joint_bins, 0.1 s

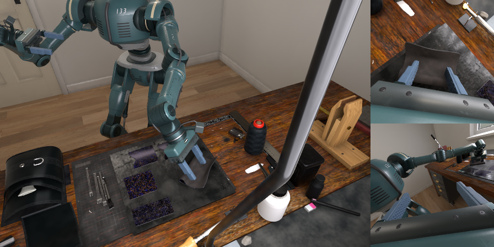R joints 47 32 -19 102 -53 89 -41, 392 -90 259, -34 93 -17, 94 33 -10, 110. L joints 77 34 -62 24 -144 78 74, 614 580 28, 7 53 -84, 99 -13 0, 62. Torso joints 347. Camera 1104 742 649, -71 -28 -64, -36 93 -2

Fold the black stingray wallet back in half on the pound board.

128 128 128 128 128 128 128 255 124 134 128 147 128 136 136 144 128
